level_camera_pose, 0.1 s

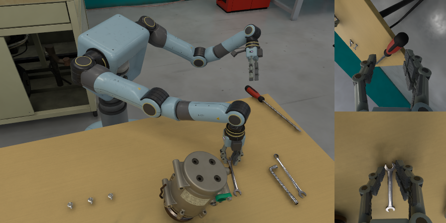R 244 814 663, 4 100 -2, 100 -3 6, 22. L 427 752 1126, -1 69 -72, 47 64 61, 54. Camera 824, 1 65 76, 100 -1 0
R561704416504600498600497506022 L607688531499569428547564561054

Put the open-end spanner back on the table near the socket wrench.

R564704412508599494598493518018 L609688526497580440556551565054
